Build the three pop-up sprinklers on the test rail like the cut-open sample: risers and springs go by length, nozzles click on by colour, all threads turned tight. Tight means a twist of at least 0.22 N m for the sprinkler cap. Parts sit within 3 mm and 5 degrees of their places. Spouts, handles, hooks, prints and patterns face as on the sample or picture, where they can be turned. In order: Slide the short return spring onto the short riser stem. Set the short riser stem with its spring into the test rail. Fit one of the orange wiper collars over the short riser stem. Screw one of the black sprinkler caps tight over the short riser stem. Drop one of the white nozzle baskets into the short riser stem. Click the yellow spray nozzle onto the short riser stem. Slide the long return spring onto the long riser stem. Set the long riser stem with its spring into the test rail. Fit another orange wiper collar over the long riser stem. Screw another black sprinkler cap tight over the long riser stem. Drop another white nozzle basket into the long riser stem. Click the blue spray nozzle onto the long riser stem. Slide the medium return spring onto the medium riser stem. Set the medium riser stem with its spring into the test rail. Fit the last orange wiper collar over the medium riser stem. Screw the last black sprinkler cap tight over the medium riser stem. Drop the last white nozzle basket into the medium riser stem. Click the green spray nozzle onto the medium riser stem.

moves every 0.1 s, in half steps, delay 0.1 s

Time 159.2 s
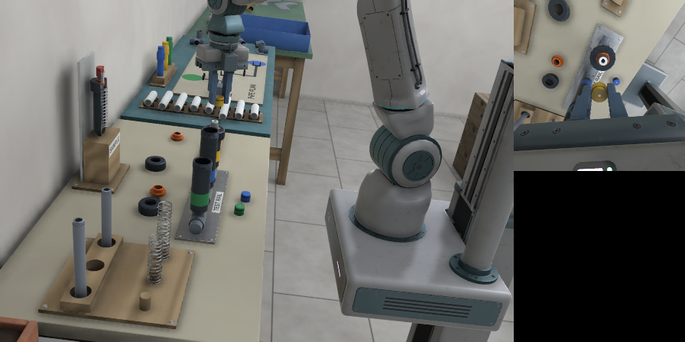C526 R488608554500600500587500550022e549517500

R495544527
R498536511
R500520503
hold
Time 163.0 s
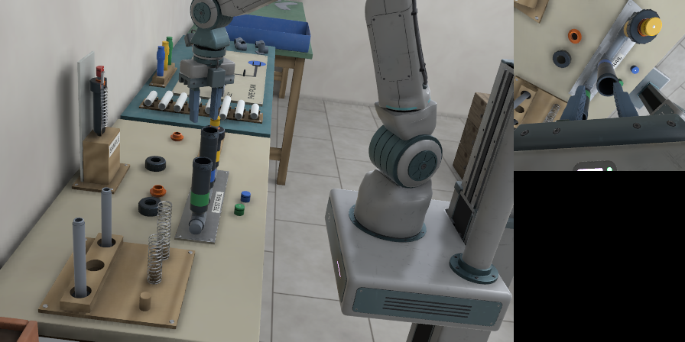C526 R481611523500600501577500563040e555515492

R480512395498486499500
R477512395500486500500
R477512392500486500500
R480512392499486502500
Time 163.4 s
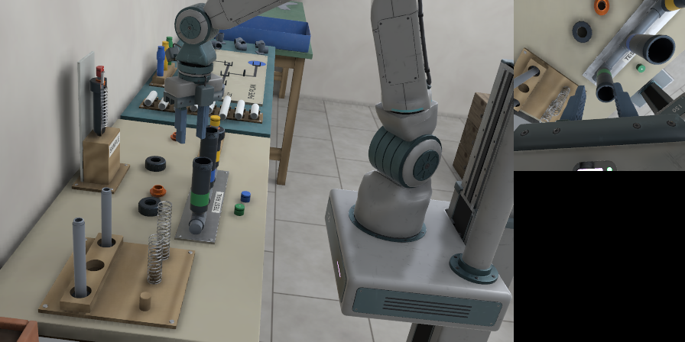C526 R477613500500600501570499571040e555516486

R480512395499486502500
R480516398500486500500
R479522399500488500500
R484532415498490499500e477520456
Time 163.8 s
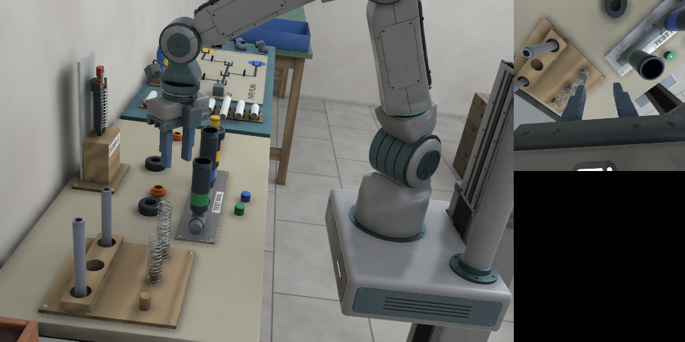C526 R473617477500600501563500578040e552519478

R489542440500492500500
R492544467499494502500
R496538489
R500526500
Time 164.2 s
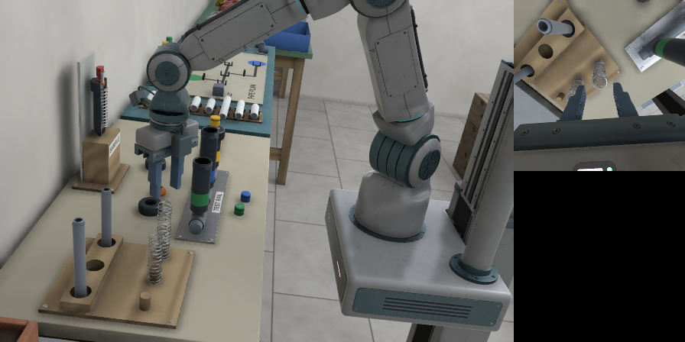C526 R472626468500600500559500580040e547522472

R502512501
hold
hold
R502516501
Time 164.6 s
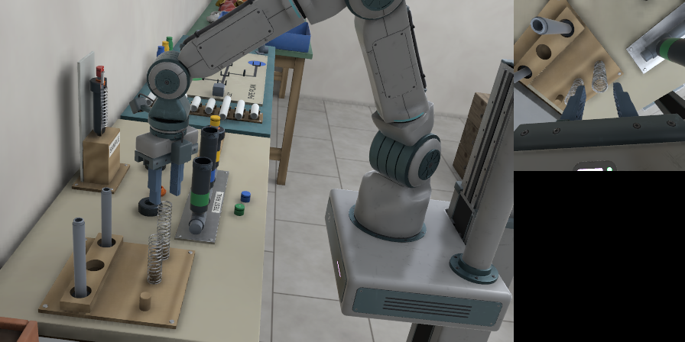C526 R472627469500600500559500580040e547523472

R503532500
R503534500
R500524500
R502514501
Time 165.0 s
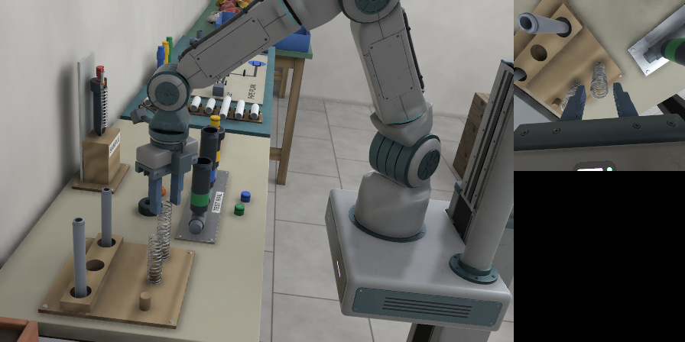C526 R472633468500600500559500581040e544525471

hold
R500500500
R500498500500500500480
hold
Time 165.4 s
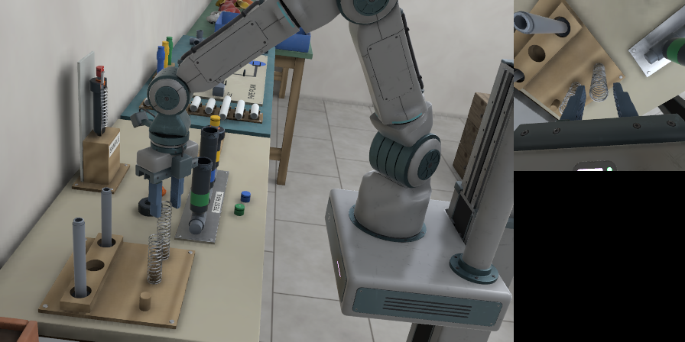C526 R472634468500600500559500581039e544525471

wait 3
R499500502500500500494
hold
R500500500
hold
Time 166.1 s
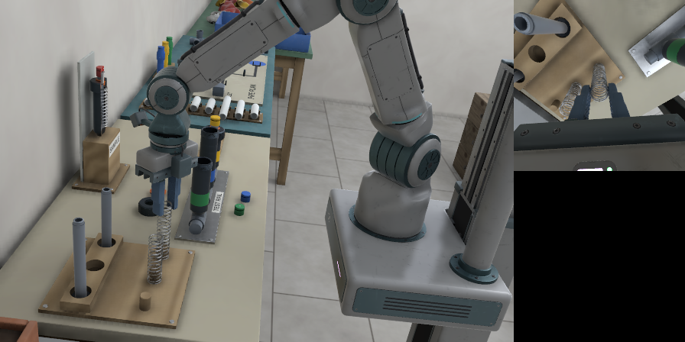C526 R472634469500600500559500581025e544525471

R500496500
R500472500
R498444499
R495422493
R486410485
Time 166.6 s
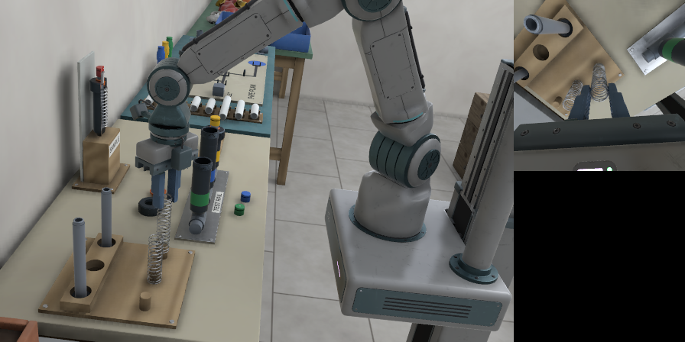C526 R472626468500600500559500580025e548522473

R475410470
R463416457
R451428444
R443436434
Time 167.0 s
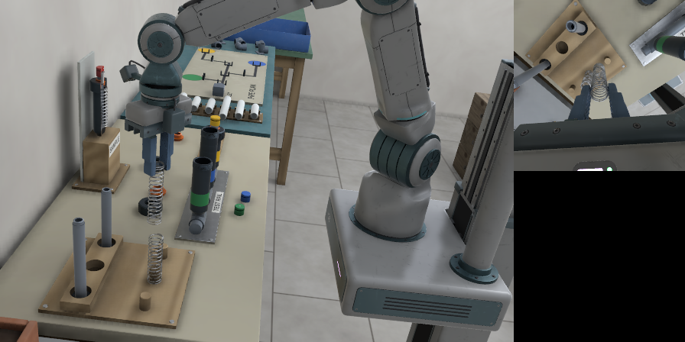C526 R466607461500600500560500580025e548522472

R439442430
R437446429
R437450429
R439452430
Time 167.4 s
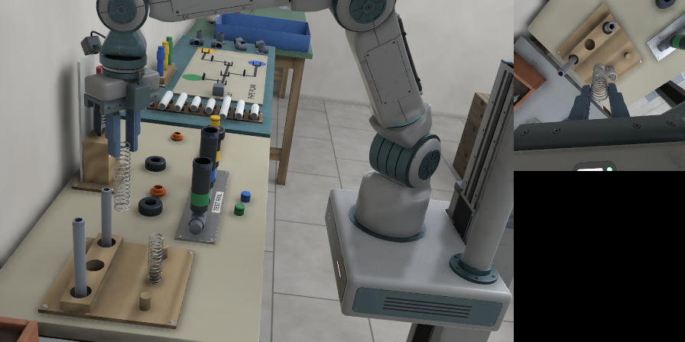C526 R454594446500600500560500580025e537531465

R446462440
R456474451
R471492467
R486508483
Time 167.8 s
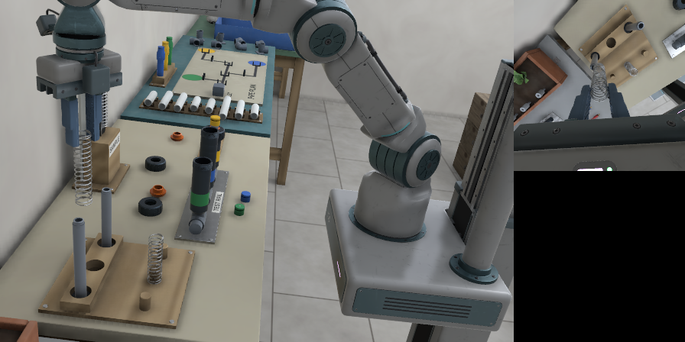C526 R444587434500600500560500580025e525543461

R495510493
hold
hold
hold
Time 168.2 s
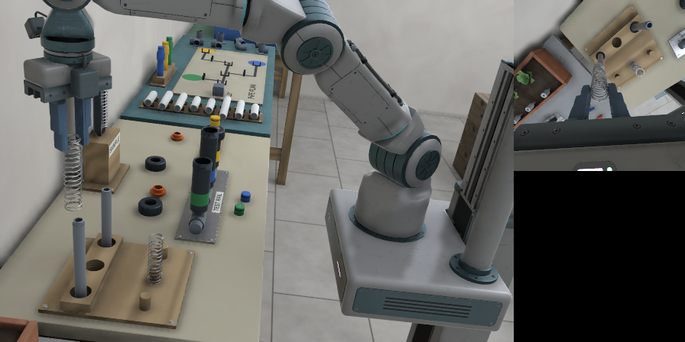C526 R443588432500600500560500580025e525544460

R507510501
R513520501
R510522501
R504522501e508498491
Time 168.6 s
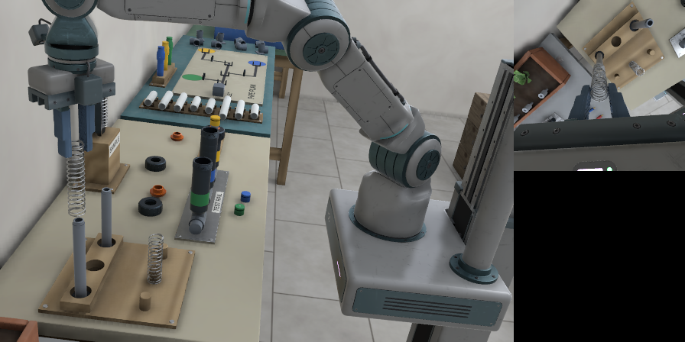C526 R444591432500600500560500580025e527542460

R502526501e504502490
R500530500e504502493
R502546501
R502564501
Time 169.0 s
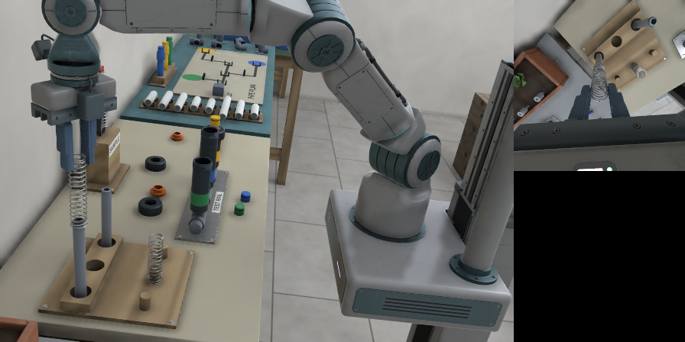C526 R444599432500600500560500580025e528542458

R500576500
R500580500
R502580501
R502578501
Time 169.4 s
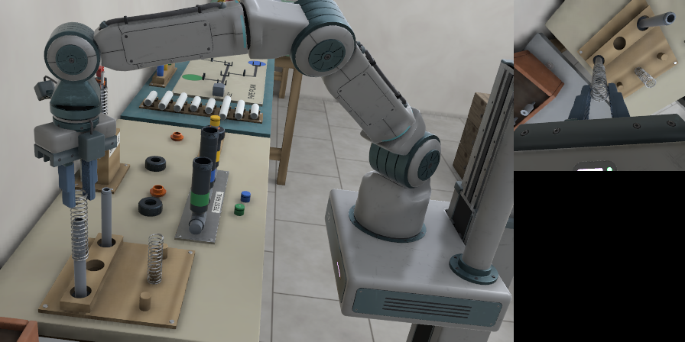C526 R444616432500600500560500580025e528544456

R502574501
R499568502
R500552500
R502534501
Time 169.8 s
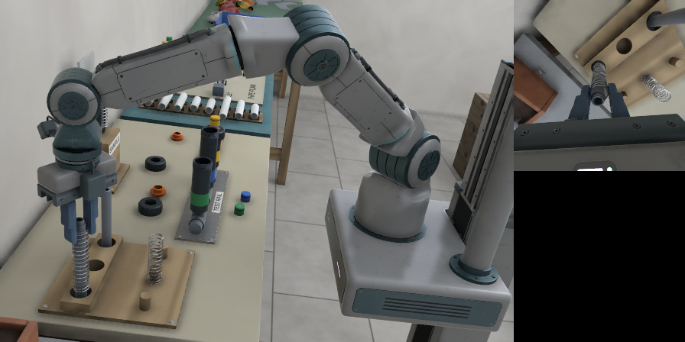C526 R444630432500600500559500580025e526548454

R502516501
hold
hold
R500500500
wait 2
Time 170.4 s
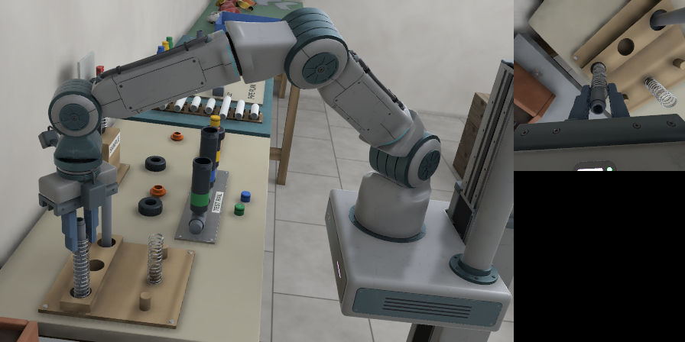C526 R444632432500600500559500580025e526548454

hold
R500500500500500500510
R500500500500500500509
hold
hold
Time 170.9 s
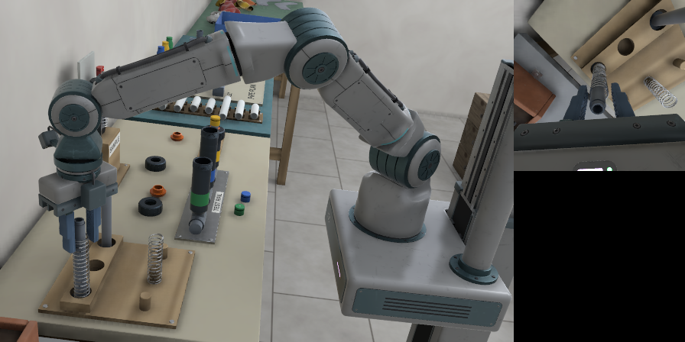C526 R444632432500600500559500580034e526548454

R499494502
R499482502
R497474500
R498472499
R500478500
